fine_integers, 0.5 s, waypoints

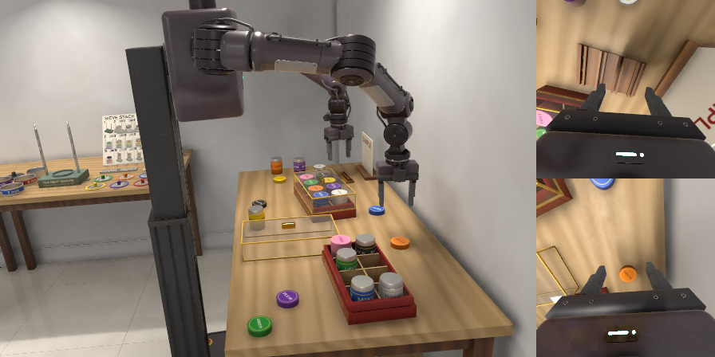R 552 -124 108, 0 0 -100, 97 -24 0, 72. L 541 396 104, 0 0 -100, 98 20 0, 72. Base. Camera 50 -1216 613, 11 94 -33, 99 -14 -7
55186,-12363,10800,24712,19389,8,7240,54126,39613,10361,-19890,-24305,-22,7157,0,0,0

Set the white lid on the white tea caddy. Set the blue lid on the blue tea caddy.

55139,-12347,10846,24712,19380,12,7240,54117,39585,10373,-19889,-24301,-30,7157,125,9903,865
